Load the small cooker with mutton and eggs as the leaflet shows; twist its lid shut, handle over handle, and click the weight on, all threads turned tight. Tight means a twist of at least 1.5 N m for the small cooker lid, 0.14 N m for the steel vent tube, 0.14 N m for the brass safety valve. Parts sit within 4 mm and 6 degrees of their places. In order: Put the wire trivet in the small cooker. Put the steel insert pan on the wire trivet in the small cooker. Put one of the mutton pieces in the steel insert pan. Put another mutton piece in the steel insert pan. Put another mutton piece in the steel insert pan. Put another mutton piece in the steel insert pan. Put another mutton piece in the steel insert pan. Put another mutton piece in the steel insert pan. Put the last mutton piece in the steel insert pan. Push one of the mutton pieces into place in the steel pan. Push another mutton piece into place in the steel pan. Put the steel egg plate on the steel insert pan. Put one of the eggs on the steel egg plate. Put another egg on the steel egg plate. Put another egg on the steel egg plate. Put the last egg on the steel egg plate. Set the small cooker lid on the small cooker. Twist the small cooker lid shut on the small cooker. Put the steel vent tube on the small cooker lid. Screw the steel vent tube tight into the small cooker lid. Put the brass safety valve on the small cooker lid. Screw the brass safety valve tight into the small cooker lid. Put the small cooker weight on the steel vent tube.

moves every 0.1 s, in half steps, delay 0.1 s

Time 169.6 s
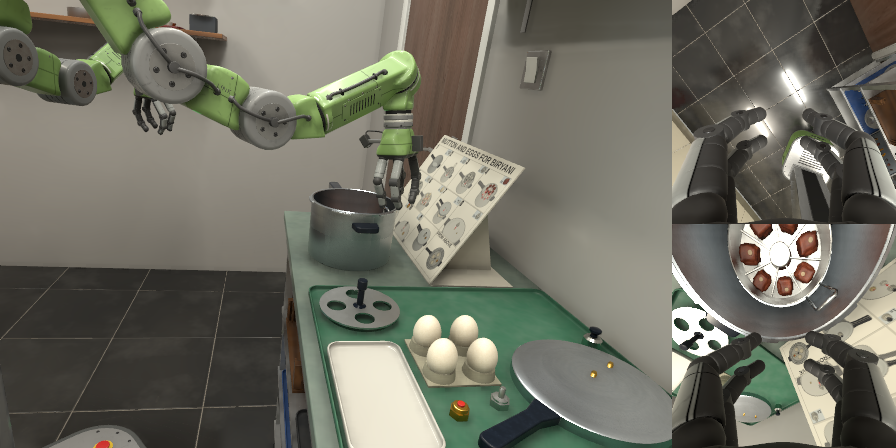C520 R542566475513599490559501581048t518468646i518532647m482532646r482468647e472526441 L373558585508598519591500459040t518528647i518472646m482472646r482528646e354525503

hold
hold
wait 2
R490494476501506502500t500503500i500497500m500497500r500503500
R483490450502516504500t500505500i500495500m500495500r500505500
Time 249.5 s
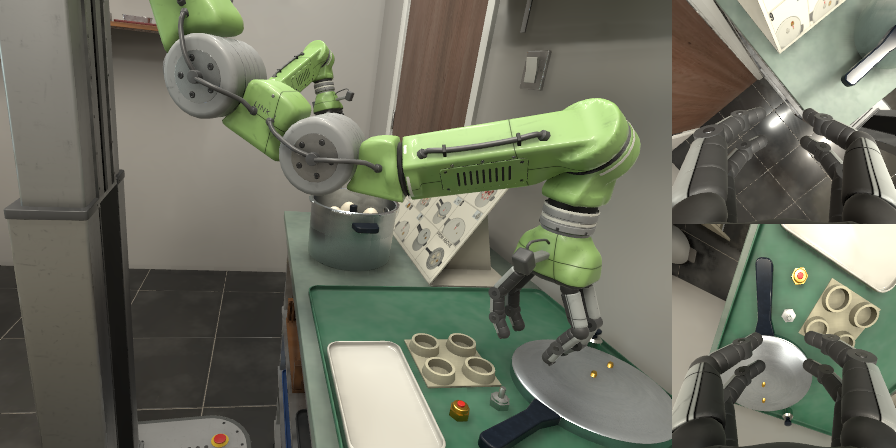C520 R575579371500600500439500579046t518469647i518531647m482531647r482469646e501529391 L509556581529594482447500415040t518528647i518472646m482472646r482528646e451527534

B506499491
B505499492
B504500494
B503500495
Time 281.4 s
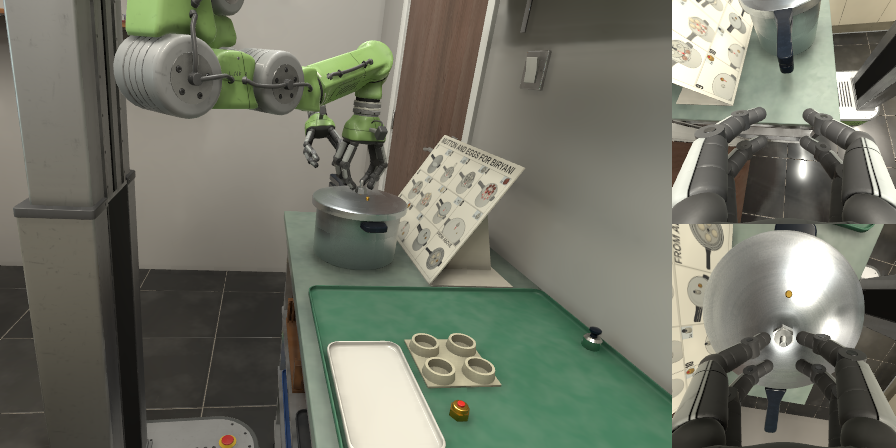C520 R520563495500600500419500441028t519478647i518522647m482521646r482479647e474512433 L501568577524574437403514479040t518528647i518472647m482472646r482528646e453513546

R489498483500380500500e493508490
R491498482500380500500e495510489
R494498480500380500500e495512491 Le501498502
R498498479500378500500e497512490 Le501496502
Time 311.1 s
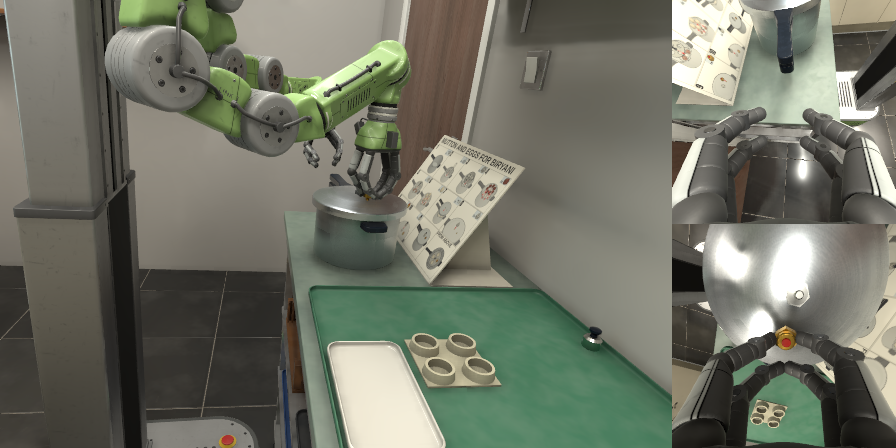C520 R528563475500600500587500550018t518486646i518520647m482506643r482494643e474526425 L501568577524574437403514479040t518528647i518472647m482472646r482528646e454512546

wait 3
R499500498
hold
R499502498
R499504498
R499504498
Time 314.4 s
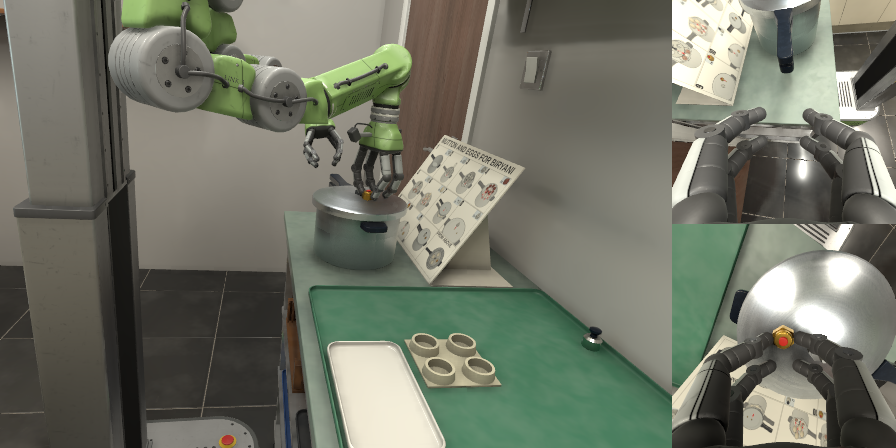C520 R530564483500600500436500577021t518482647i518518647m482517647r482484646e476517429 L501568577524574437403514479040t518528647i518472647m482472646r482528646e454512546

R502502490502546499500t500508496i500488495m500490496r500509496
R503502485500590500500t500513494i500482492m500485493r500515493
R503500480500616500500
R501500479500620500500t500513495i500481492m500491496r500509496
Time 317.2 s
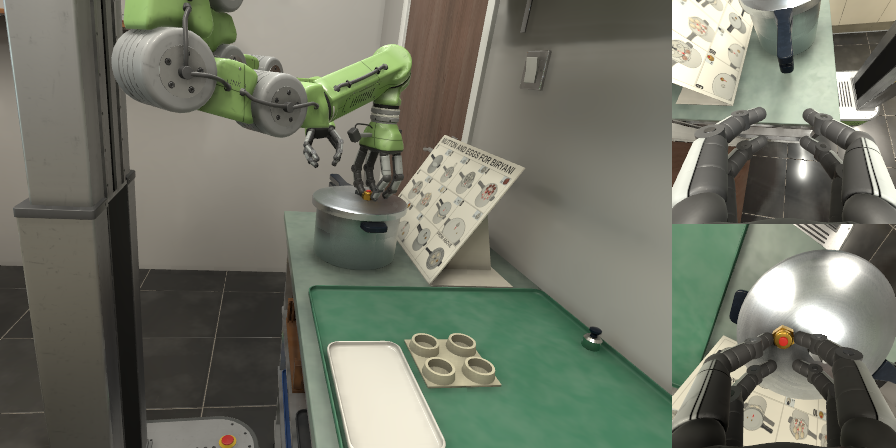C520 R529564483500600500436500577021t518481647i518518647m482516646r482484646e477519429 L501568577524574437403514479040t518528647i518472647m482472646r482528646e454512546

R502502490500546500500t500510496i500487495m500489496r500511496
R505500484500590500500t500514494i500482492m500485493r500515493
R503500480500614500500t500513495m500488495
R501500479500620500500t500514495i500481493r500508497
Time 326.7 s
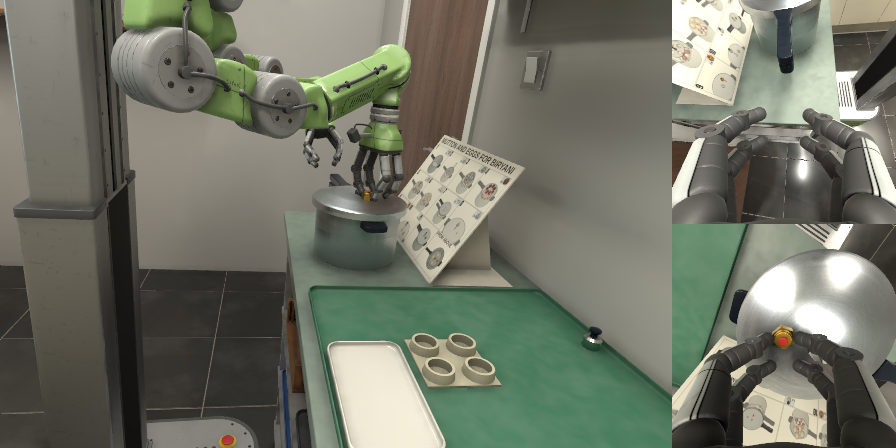C520 R530564483500600500436500577021t518481647i518518647m482517646r482483646e477519429 L501568577524574437403514479040t518528647i518472647m482472646r482528646e454512546

R502502490500546500500t500510497i500489496m500491497r500509497
R505502484502590499500t500514495i500483493m500485494r500515494
R503500480502614499500t501514495i500482493m500486494r500514494
R501500479500618500500t501514495i500481492
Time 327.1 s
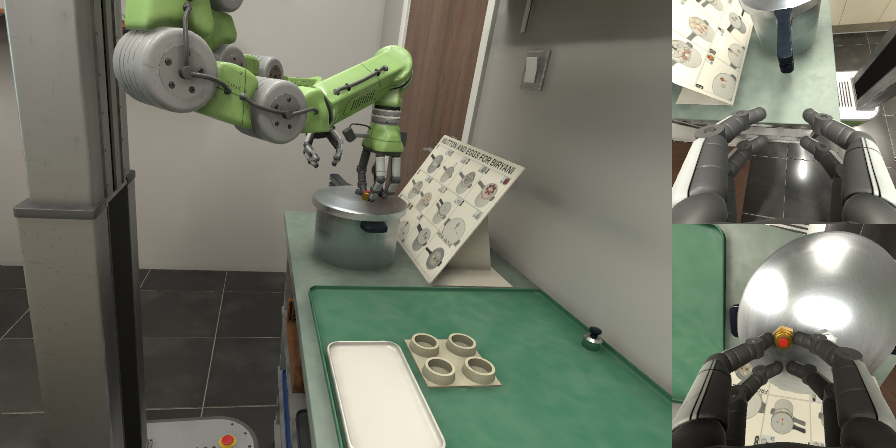C520 R530565480500600500482500598019t518483646i518517646m482506642r482494643e477523428 L501568577524574437403514479040t518528647i518472647m482472646r482528646e454512546

R496500479500620500500
R493500481500620500500t500514495
R489500483500620500500
R486500485500620500500
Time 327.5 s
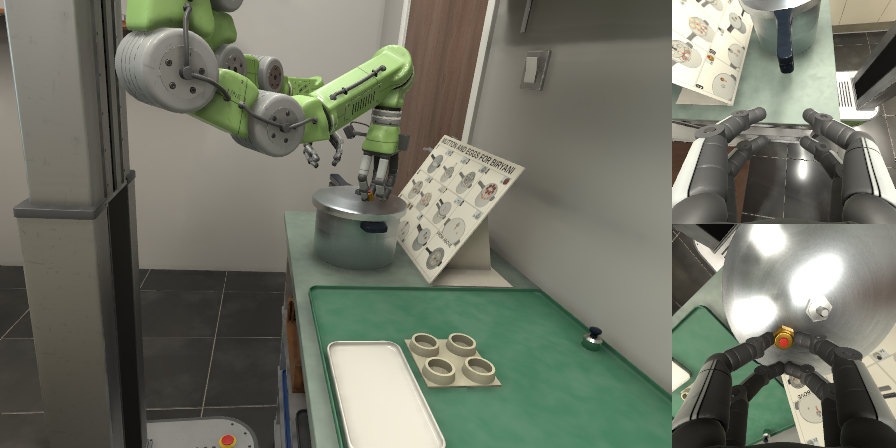C520 R530565477500600500561500579018t518483647i518517646m482506642r482494642e476527427 L501568577524574437403514479040t518528647i518472647m482472646r482528646e454512546

R483500489500618500500
R484500490500610500500t500510496i500485495m500495498r500505498
R488498495500572500500t500503499i500495499m500498500r500502500
R494496496500530500500t500499500i500501500m500501500r500499500
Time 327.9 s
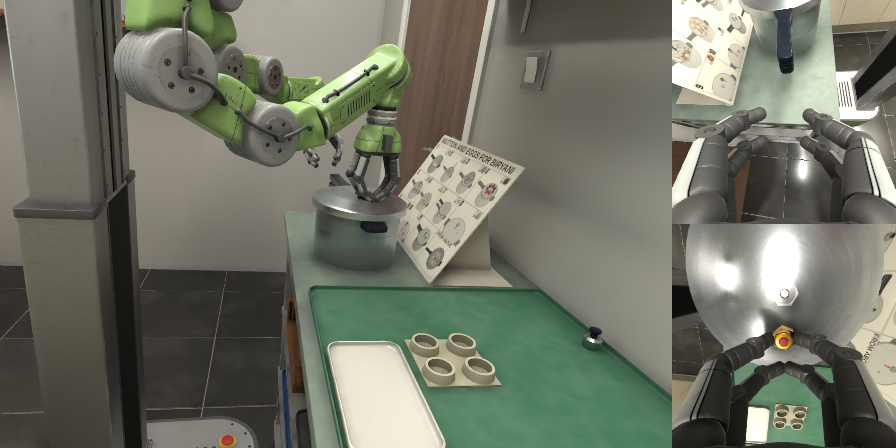C520 R527565475500600500598500520019t518483647i518518647m482506643r482494643e475530426 L501568577524574437403514479040t518528647i518472647m482472646r482528646e454512546

R497494499t500499500i500501500m500501500r500499500
R499494498500492500500t500498500i500501500m500502500r500498500
R505494502500454500500t500498500i500502500m500502500r500498500
R511496503500410500500t500497500i500503500m500504500r500496500
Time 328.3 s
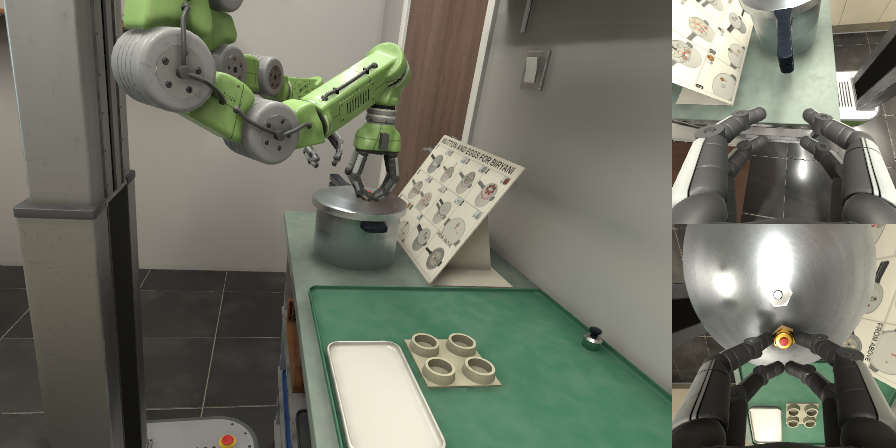C520 R527564476500600500596500528024t518480647i518520647m482508643r482492643e475529426 L501568577524574437403514479040t518528647i518472647m482472646r482528646e454512546

R514496506502386499500m500504500r500496500
R512498510502382499500t500499500i500501500m500508502r500492502
R508498512500382500500m500508503r500491503
R505498513500380500500m500508503r500492503
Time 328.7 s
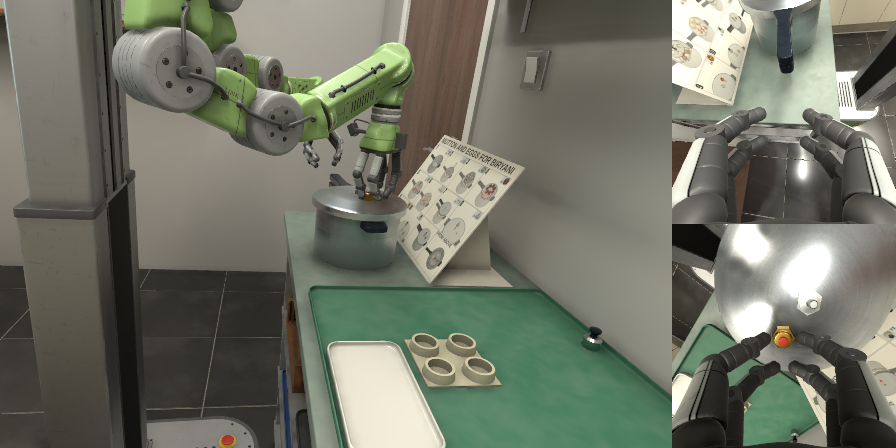C520 R530564478500600500545500589028t518478647i518522647m482516644r482484644e476525427 L501568577524574437403514479040t518528647i518472647m482472646r482528646e454512546

R503498514500380500500r500494502
R498498514502382499500m500503501
R494500514502382499500m500502501
R490504512500388500500t500504500i500497500m500498501r500502501
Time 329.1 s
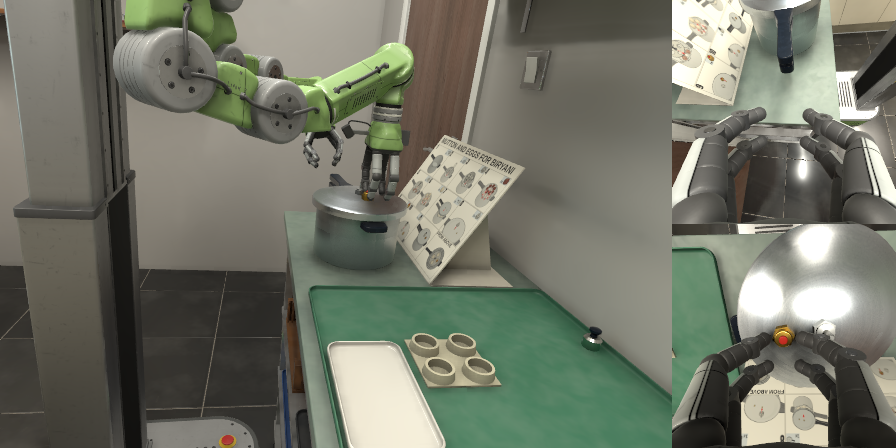C520 R530563481500600500464500593027t518478647i518521647m482520646r482479646e477521429 L501568577524574437403514479040t518528647i518472647m482472646r482528646e454512546

R492506506500428500500t500506499i500494499m500496500r500504500
R496504502500470500500t500506500i500494500m500495500r500505500
Rt500502499i500498499m500498499r500502499
R498502496502508499500t500506498i500492497m500493497r500507497
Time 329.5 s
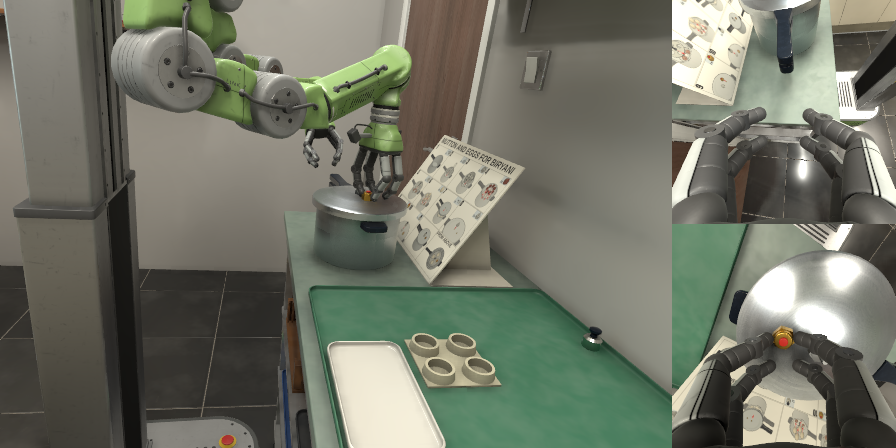C520 R529564483500600500435500576021t518482647i518518647m482517647r482483647e477519429 L501568577524574437403514479040t518528647i518472647m482472646r482528646e454512546

R502502490502548499500t500511496i500485494m500487495r500513495
R505500484500590500500t500513495i500482493m500484494r500516494
R504500482500616500500m500489495r500511495
R501500479500620500500t500514495i500481493m500493497r500507497
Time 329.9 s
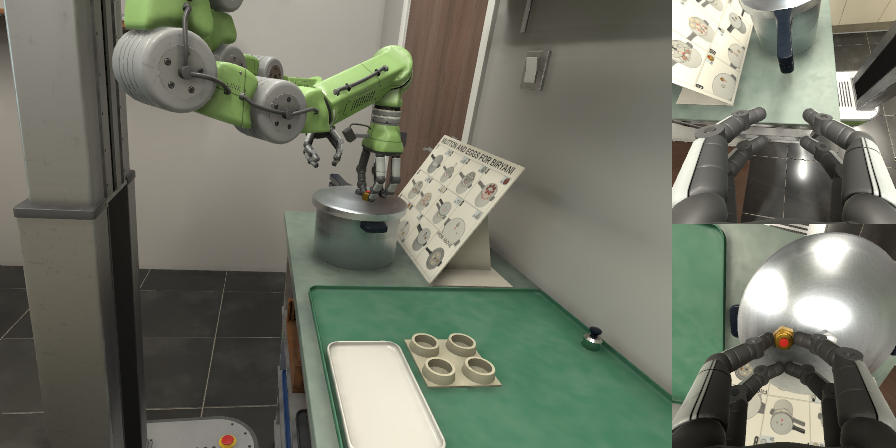C520 R530565480500600500482500598019t518483646i518517646m482506642r482494642e477523428 L501568577524574437403514479040t518528647i518472647m482472646r482528646e454512546

R496500479500620500500
R493500481500620500500
R489500483500618500500
R487500484500618500500
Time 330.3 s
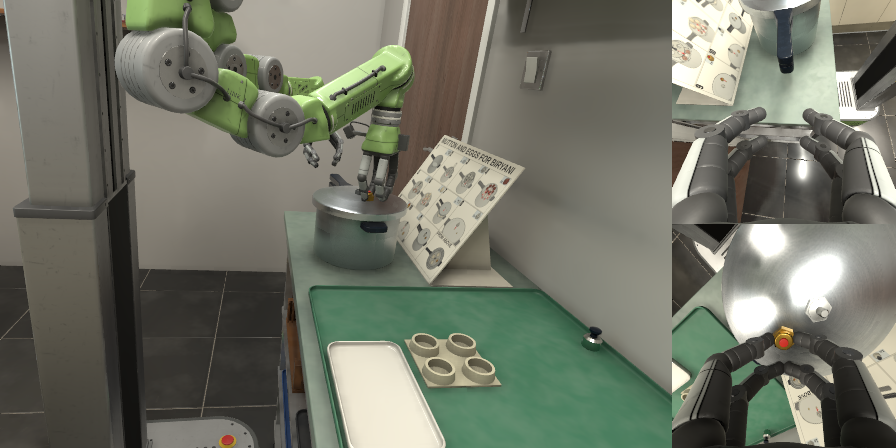C520 R529565477500600500561500579018t518483647i518517646m482506642r482494642e476528427 L501568577524574437403514479040t518528647i518472647m482472646r482528646e454512546

R485500488500618500500
R484500490500612500500
R488500495500572500500
R494500496500530500500
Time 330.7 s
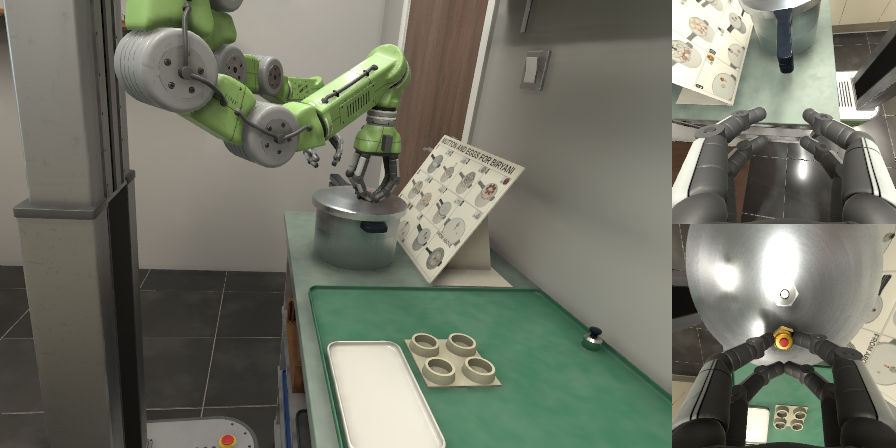C520 R527565475500600500598500520018t518483647i518517646m482506642r482494642e475530426 L501568577524574437403514479040t518528647i518472647m482472646r482528646e454512546

Re493462495
Re495462494
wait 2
R499498498t500510496i500485495m500495498r500505498
Rt500503499i500495499m500498500r500502500
R499494498t500499500i500501500m500501500r500499500
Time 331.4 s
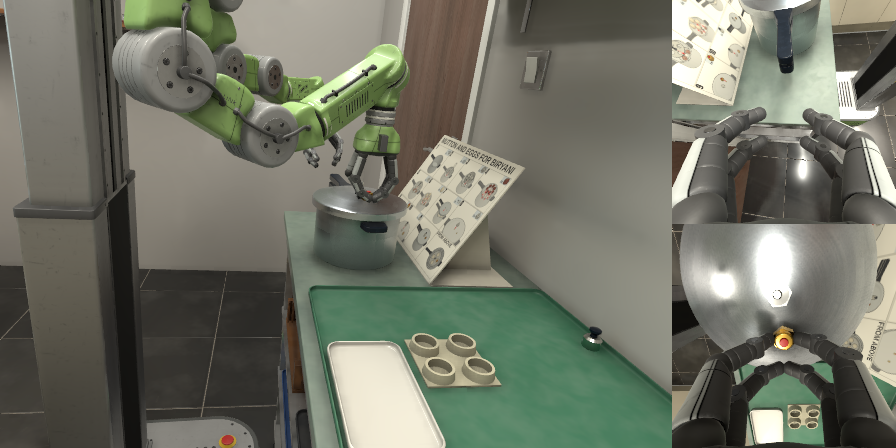C520 R527565475500600500599500517019t518483647i518518646m482506642r482494642e475530426 L501568577524574437403514479040t518528647i518472647m482472646r482528646e454512546

R501492497500492500500t500499500i500501500m500501500r500499500
R506494499500454500500t500499500i500502500m500502500r500498500
R511496503500412500500t500498500i500502500m500502500r500498500
R513496507500386500500t500497500i500504500m500504500r500496500
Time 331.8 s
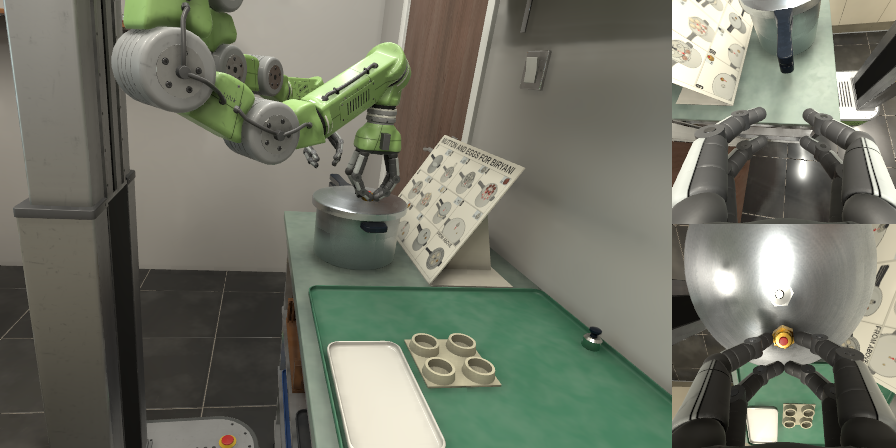C520 R528564476500600500593500537023t518481647i518519647m482508643r482492643e475528426 L501568577524574437403514479040t518528647i518472647m482472646r482528646e454512546

R512498510500382500500i500501499m500504500r500496500
R508498512500380500500i500501500m500508502r500492502
R505498513502382499500m500509503r500492503
R501498515502382499500m500508503r500492503
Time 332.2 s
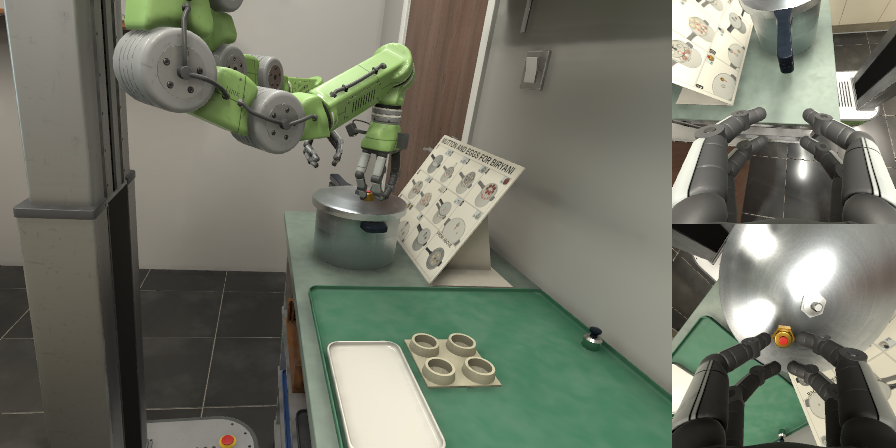C520 R530564478499600500535501594028t518478647i518522646m482514644r482486644e477523428 L501568577524574437403514479040t518528647i518472647m482472646r482528646e454512546

R498500514502382499500m500506502
R494500514500380500500t501500500r500497501
R491504514500388500500t501504500i500498500m500499501r500501501
R493504508499428498500t500506499i500495500m500496500r500504500
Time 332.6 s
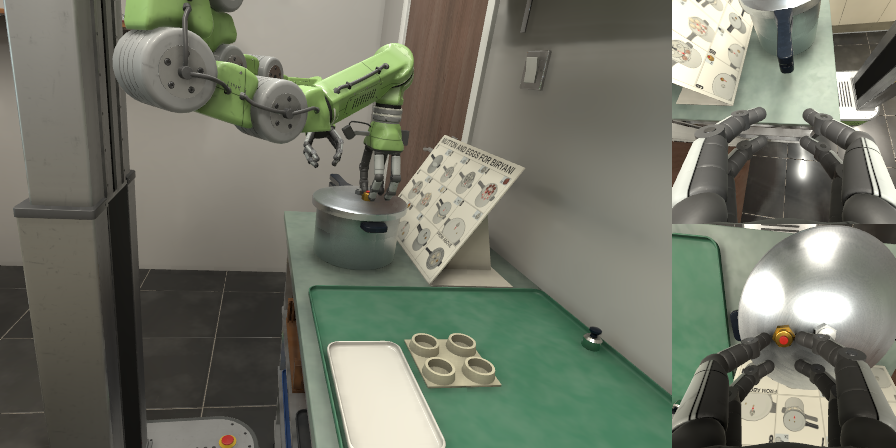C520 R530564482499600500454500589027t518478647i518521647m482521646r482480646e477520429 L501568577524574437403514479040t518528647i518472647m482472646r482528646e454512546

R496504502502472499500t500506500m500495500
Rt500501500i500495500m500495500r500505500
R500502496500508500500t500506498i500494498m500494498r500505498
R502502490500546500500t500510495i500487494m500489495r500511495
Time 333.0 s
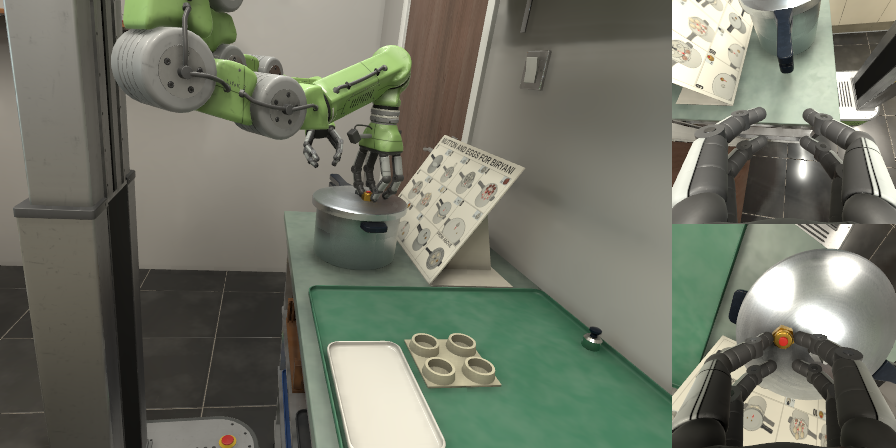C520 R530564483500600500436500577021t518481647i518518647m482516647r482484646e477520429 L501568577524574437403514479040t518528647i518472647m482472646r482528646e454512546

R503502485500590500500t500514494i500482492m500485493r500515493
R503500480500614500500m500489495
R501498479500618500500i500482493m500493497
R496498479500620500500t500513495r500506498
